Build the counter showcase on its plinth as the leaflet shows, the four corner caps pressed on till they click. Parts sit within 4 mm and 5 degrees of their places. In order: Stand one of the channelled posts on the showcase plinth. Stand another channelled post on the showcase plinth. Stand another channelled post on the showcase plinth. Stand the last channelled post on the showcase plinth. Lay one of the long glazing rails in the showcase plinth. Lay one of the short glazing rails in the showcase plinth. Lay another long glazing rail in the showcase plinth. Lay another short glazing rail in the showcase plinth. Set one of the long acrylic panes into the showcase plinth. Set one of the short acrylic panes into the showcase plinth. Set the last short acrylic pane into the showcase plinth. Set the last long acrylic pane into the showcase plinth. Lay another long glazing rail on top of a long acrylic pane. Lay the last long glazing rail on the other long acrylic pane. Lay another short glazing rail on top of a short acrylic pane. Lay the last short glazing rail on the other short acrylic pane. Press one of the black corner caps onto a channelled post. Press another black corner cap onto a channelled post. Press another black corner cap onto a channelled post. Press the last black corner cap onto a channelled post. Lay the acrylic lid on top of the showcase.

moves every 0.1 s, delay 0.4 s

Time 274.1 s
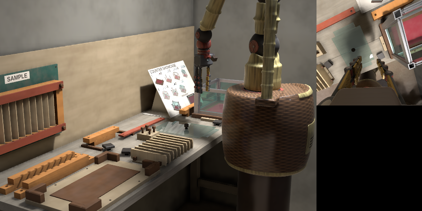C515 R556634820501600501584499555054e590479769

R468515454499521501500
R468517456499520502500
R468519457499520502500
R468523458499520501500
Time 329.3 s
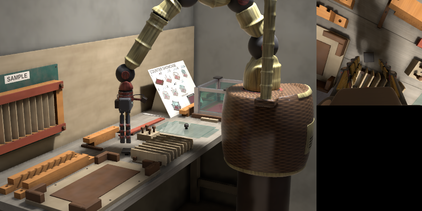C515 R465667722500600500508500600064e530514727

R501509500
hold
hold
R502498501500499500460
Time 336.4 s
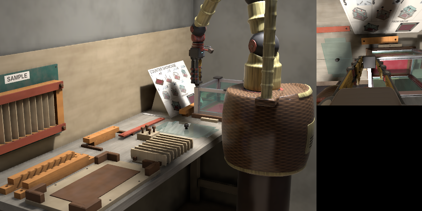C515 R556630869500600500552500585043e587490796

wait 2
R500500498
R500502497
hold
Re499510499
R501500499
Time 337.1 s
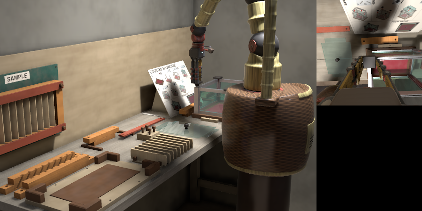C515 R556630869500600500552500585043e587490796

R501503498
R501506498500500500500
R500506499
R500506499
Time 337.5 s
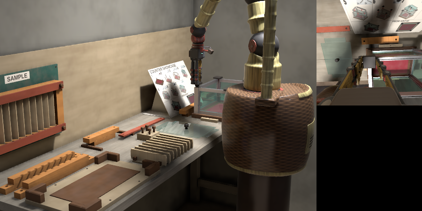C515 R556631868500600500552500585043e587491796

R500506498
hold
R501500498
hold
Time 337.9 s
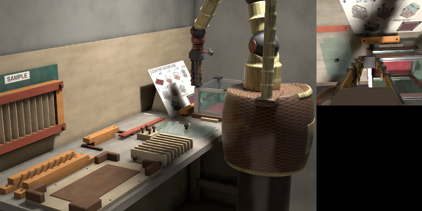C515 R556634869500600500552500585043e587493797

hold
R501502498
R501504498
R501507498
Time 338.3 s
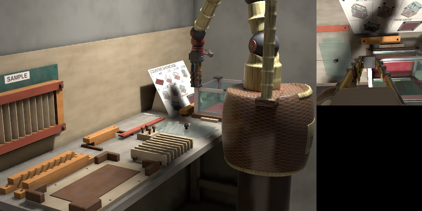C515 R556635868500600500552500585043e587493798

R501510498
R501511498
R501512499
R501513498
hold
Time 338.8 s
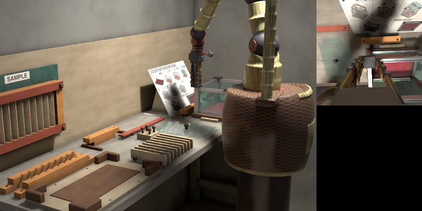C515 R556636868500600500552500585043e586494798

hold
R502509498
R502505498
R502501498
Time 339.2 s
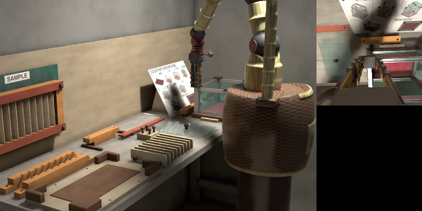C515 R556636868500600500552500585043e586495799

R502499498
R501497498
R501496498
hold
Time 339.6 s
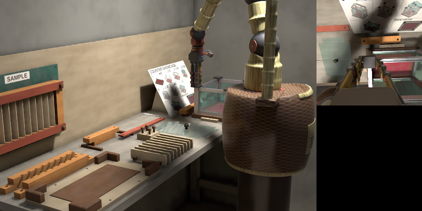C515 R556636868500600499552500585043e586494798

hold
hold
hold
hold
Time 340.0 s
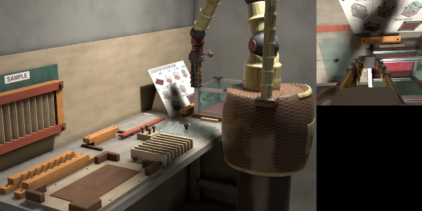C515 R556635868500600500552500585043e587493798

R501499499
R501500499500500500515
hold
hold
hold
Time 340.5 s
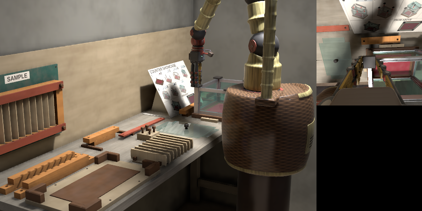C515 R556635868500600500552500585043e587493798

hold
hold
hold
hold
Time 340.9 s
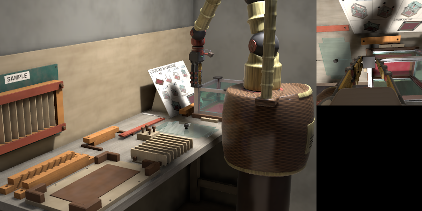C515 R556636869500600500552500585055e587493798

R500492498
R500486498
R500479497500501500500
R500477493500503500500
R497480487500506500500
R495487479500510500500
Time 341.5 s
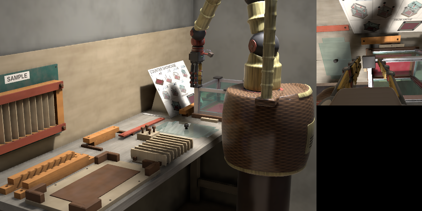C515 R556634868500600500552500585058e587492797

R493495471500514500500
R491499466500518500497
R491504464500520500500
R491506465499520500495
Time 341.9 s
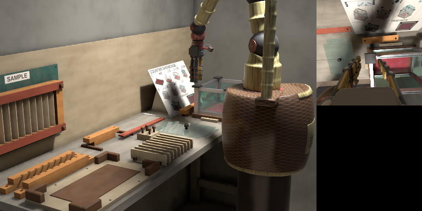C515 R555627865500600500557500582058e588487791

R492508468499520500500
R492509469499520500500
R492510470500520500500
R492512471500520500500
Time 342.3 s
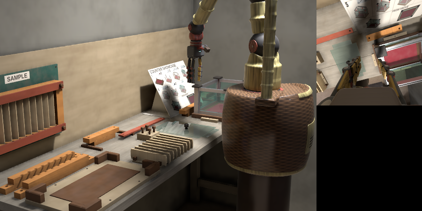C515 R551627852500600501576500565058e587484784

R492514472500520501500
R493515474500520501500
R493517475499520500497
R493519476499520500500
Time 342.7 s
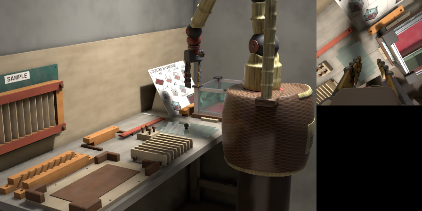C515 R547632840501600500591499540053e585484780

R493521477500520500500
R494522479500520501500
R494524480500520501500
R494525481500520501500
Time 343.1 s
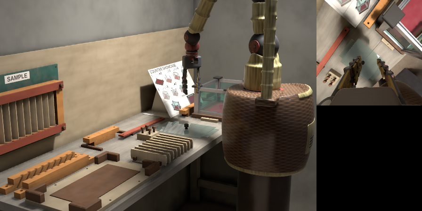C515 R544640828501600500600499509053e581486779

R494528482500520500500
R494529483500520500500
R494529485500519501500
R495528486500517501500
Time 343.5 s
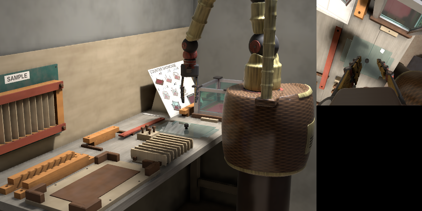C515 R541649821501600500599499484053e576491779

R497522490500513501500
R498514494500508500500
R500506497
R500500498501501501500
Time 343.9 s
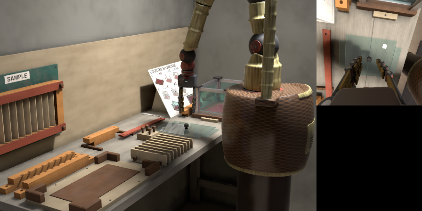C515 R538662815501600499590499457050e569499782

hold
R501498499500500500500
hold
hold
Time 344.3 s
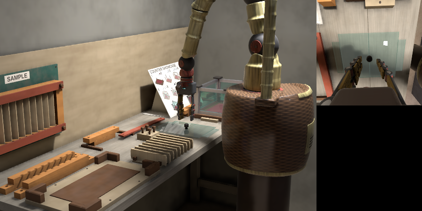C515 R537668813501600499586499448050e567502783

hold
hold
hold
hold
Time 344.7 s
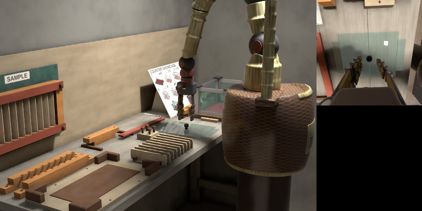C515 R537668813501600500585499448050e566502783

hold
R501505499
R501512499501500501500
R501517498
R501517499
R501516499
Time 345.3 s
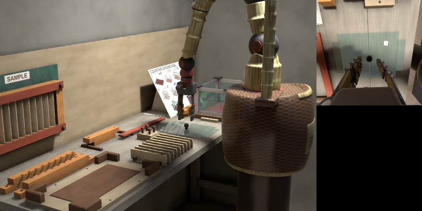C515 R537668813501600500585499448050e566502783

R501514499
R501508500
hold
hold
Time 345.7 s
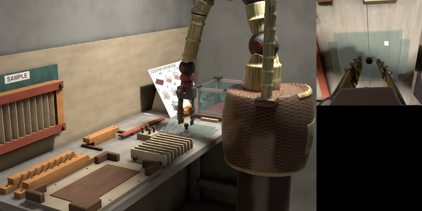C515 R537675812500600500585500448050e563508786

R500498499500501500460
R500498499500501500460
R500498499500500500460
hold
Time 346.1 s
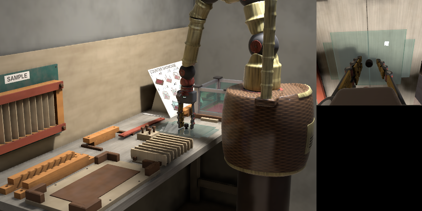C515 R538678812500600500585500448050e563510787

R501499499500500500460
R501499500500500500464
hold
hold
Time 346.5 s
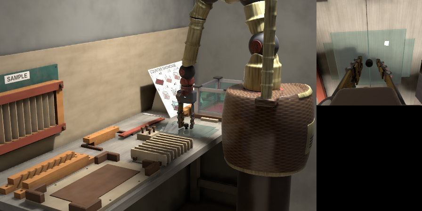C515 R537678812500600500585500448040e563510787

R501498499
hold
hold
hold
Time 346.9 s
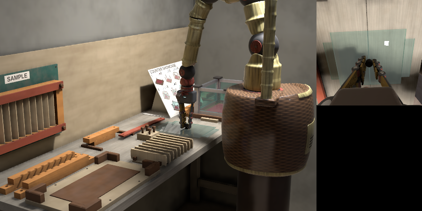C515 R537678812500600500585500448022e562510787

R501492499
R501485499
R500475500
R500467500500498500500
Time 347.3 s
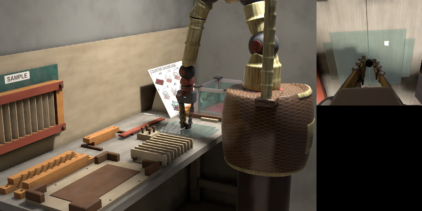C515 R538678812500600500585500448022e563510787

R500459501500495500500
R501455503500492500500
R502450507500488500500
R503447511500485500500
